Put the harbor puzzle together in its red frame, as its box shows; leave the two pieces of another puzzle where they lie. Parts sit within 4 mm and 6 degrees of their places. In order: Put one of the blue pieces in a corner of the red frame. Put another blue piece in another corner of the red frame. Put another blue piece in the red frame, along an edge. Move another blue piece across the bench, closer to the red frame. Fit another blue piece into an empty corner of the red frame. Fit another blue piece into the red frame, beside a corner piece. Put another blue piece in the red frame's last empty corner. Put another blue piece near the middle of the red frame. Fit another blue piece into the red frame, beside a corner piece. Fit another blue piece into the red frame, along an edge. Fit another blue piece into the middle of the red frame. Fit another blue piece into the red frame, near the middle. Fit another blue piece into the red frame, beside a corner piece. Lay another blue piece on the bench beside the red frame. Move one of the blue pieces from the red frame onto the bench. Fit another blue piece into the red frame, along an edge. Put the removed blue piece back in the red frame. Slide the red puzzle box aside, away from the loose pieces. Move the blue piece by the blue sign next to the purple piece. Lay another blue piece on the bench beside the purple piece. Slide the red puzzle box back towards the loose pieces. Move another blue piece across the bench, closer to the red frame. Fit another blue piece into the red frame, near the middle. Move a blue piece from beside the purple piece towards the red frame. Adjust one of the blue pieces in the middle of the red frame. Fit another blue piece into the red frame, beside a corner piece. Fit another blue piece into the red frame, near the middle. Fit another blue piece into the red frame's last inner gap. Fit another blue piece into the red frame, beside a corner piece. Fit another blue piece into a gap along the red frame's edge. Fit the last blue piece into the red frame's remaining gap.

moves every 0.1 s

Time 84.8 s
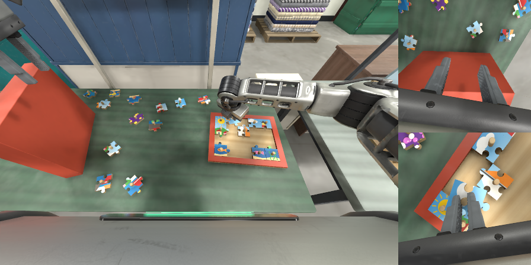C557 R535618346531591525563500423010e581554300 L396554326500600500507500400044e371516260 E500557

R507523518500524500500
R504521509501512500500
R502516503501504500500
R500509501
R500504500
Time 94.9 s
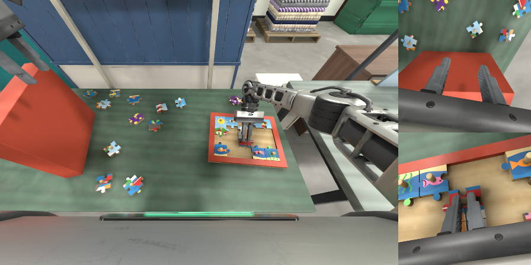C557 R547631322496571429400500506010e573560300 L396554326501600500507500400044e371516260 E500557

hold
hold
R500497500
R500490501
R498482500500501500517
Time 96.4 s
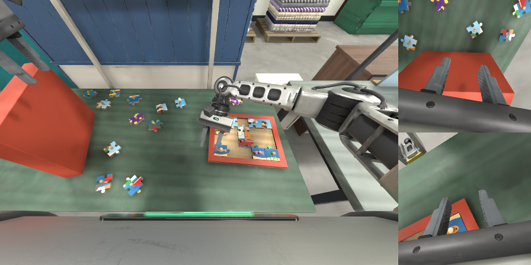C557 R505615306477575438407500536044e576558300 L396554326501600500507500400044e371516260 E500557

R438500477503517499500
R438501477503517499500
R438503477503516499500
R438505477503515498500
R438506477502515498500e460503504
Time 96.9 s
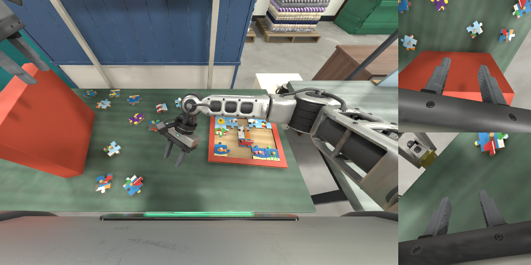C557 R468616292462579453422500563044e561562302 L396554326500600500507500400044e371516260 E500557

R439507477502514498500
R439508478503513498500
R443509479502511499500
R451511482502509499500
R465513488501506499500
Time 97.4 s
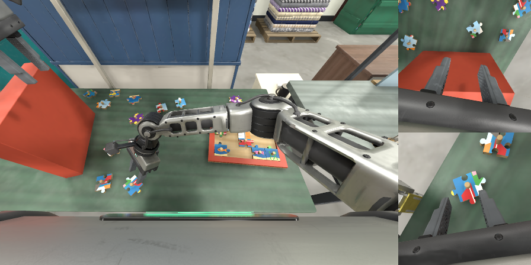C557 R439621281456582463436500577044e537564300 L396554326500600500507500400044e371516260 E500557

R481513493501503500500
R492510498
R498505500
hold
hold
hold
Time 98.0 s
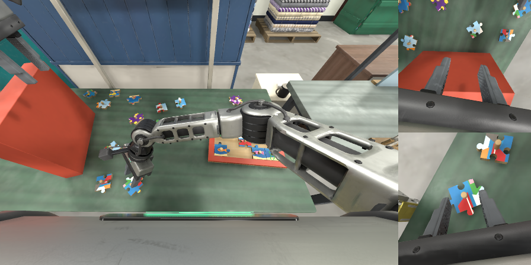C557 R436624280455582464437500578044e531565298 L396554326501600500507500400044e371516260 E500557

R499504499500500500489
R498509497
R496515495
R494519494
R494517494
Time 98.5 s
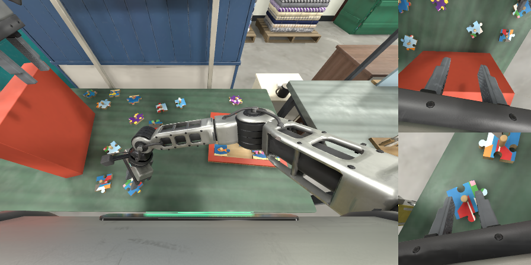C557 R434630278455582464437500578033e529568295 L396554326501600500507500400044e371516260 E500557

R497512497500500499489
R499505499
R499501500500500500478
R500500500
hold
hold
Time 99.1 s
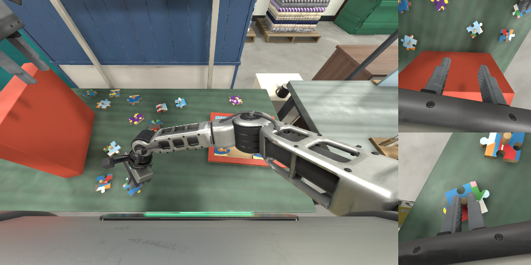C557 R433633277455582464437500578010e527570294 L396554326501600500507500400044e371516260 E500557

R500499500
R500494500
R500487501
R502478502500502500500
R505470502500503500500
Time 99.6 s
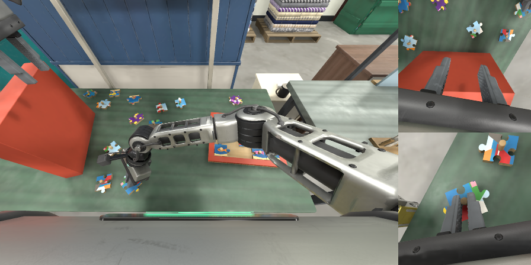C557 R434626277455582465439500579010e529567296 L396554326501600500507500400044e371516260 E500557

R514469506500505500500
R523474511500506500500
R532482516500507500500
R538489519499509500500
R547493522499512500500
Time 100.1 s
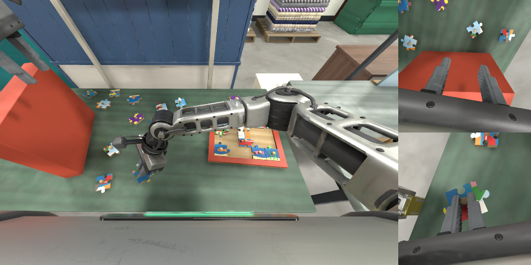C557 R447616283451582471448500586010e545561303 L396554326501600500507500400044e371516260 E500557

R553494525500514500500
R556494527500516500500
R556495528500517500500
R557497527500518500500
R557499527500518499500
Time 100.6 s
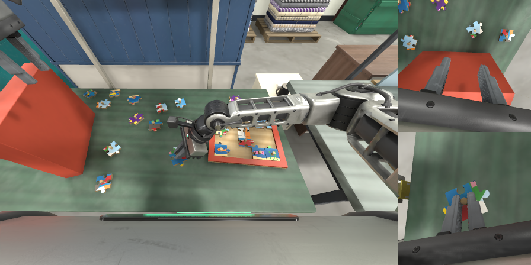C557 R476613298444582487476499597010e578556300 L396554326501600500507500400044e371516260 E500557

R557501527500518499500
R557503528500518500500
R557504528500517500500
R557505528500516500500
R557507527500515500500e533487470
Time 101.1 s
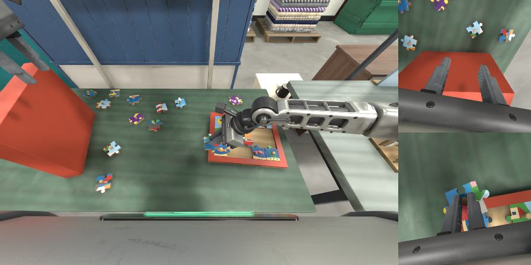C557 R507614312443582505508500600010e604552284 L396554326501600500507500400044e371516260 E500557

R556508526500514500500
R550509524500511500500
R541512520499509500500
R529518514500506499500
R518522509500503499500
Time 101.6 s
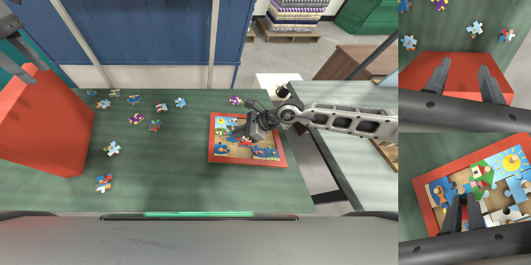C557 R532621324445582516527500596010e613548273 L396554326501600500507500400044e371516260 E500557

R508521504
R502515501
R499509500
hold
R500501500
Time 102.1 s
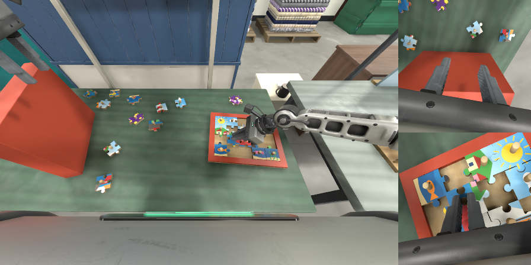C557 R533627324445582516528500596010e612551273 L396554326501600500507500400044e371516260 E500557

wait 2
R501501500500501500500
R501503500
R500504499
R500505499
R500505500
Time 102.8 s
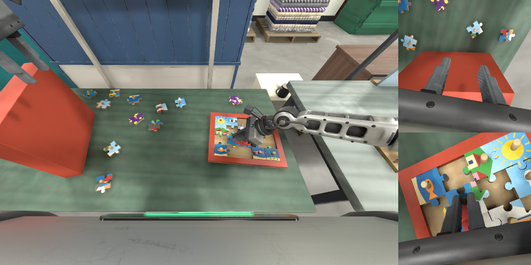C557 R533628324445582516528500596010e612552273 L396554326501600500507500400044e371516260 E500557

R500505500
R500505500
R500505500
R500503500
hold
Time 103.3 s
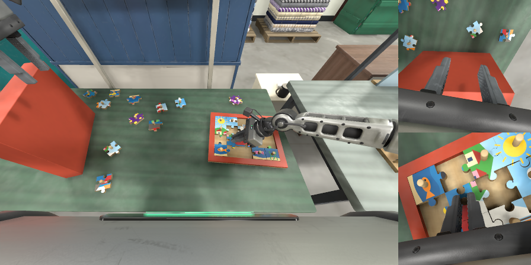C557 R533631324445582516528500596010e612553273 L396554326501600500507500400044e371516260 E500557

R500501500
hold
R500501500500500500517
hold
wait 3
R500494500
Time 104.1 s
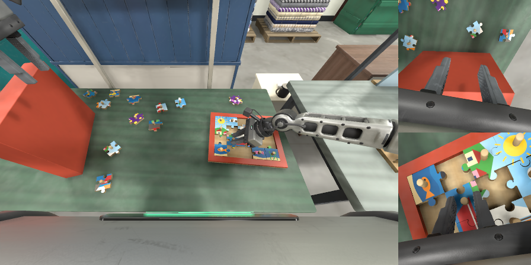C557 R533631324445582516528500596027e612553273 L396554326501600500507500400044e371516260 E500557

R499487500500500500517
R495478502
R489472503500500501500
R479475505501499501500e495493511
R469481508501498502500e487497520
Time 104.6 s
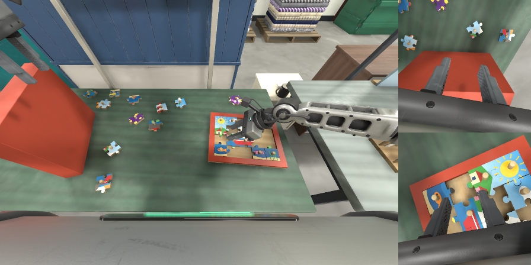C557 R526619326444581516527499596044e612550275 L396554326500600500507500400044e371516260 E500557

R455488512500497502500
R445491515500497503500
R439493516501497504500
R437494516502496504500
R436497516502496504500
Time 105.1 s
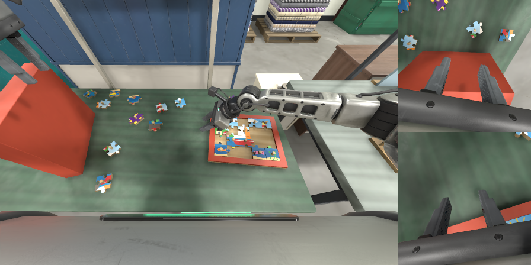C557 R496615334438578513521500598044e594554292 L396554326500600500507500400044e371516260 E500557

R436500516501496504500
R437503516501496505500e446510522
R437506516501496505500
R437508517501496504500
R439510516501496503500
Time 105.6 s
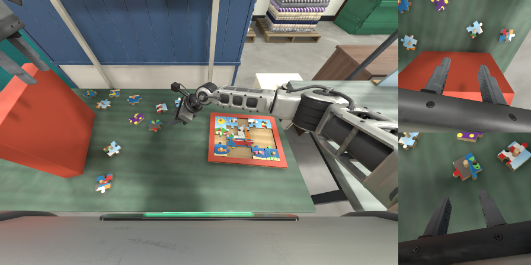C557 R462618343432573509513500599044e564561302 L396554326500600500507500400044e371516260 E500557

R446511515501497503500
R456513512
R473514508501500501500
R487513504501500501500
R497509502
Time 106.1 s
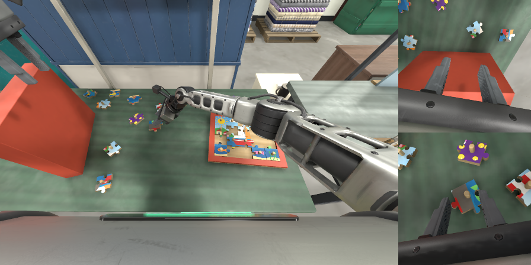C557 R446624347430571508511500599044e540565300 L396554326500600500507500400044e371516260 E500557

hold
hold
hold
R498503502500500500489
R494508503
R489514503
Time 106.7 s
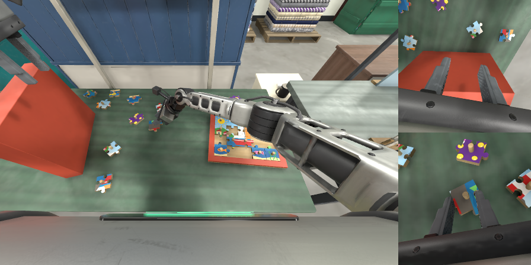C557 R445625347429570508511500599033e536566299 L396554326500600500507500400044e371516260 E500557

R487518503
R489516502
R493511501500500500489
hold
R499502500500500500478
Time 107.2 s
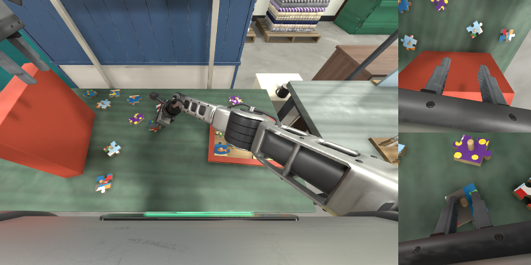C557 R440632348429570508511500599022e523567294 L396554326501600500507500400044e371516260 E500557

hold
hold
hold
R500499500
R500494501
R501486501501501500500
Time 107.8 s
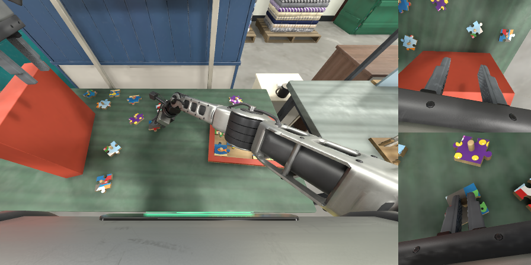C557 R440632348429570508511500599010e524566294 L396554326501600500507500400044e371516260 E500557

R503476501501505500500
R507470501500509500500
R516471502499513500500
R526478503499516500500
R535488503499519500500e544492509
